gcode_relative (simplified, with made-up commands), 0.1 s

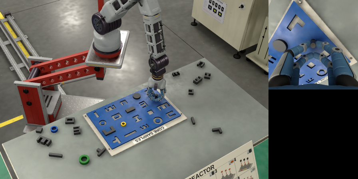R 590 -273 41, 0 1 -100, 100 -8 0, 10, tips 19 -13 146, 18 13 146, -18 5 143, -18 -6 143. Base. Camera 644 -1684 1443, -9 72 -69, 99 13 1

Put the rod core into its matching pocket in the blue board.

G91 G1 X0.0 Y0.0 Z-1.5 A0.0 B0.0 C0.0 S0.0
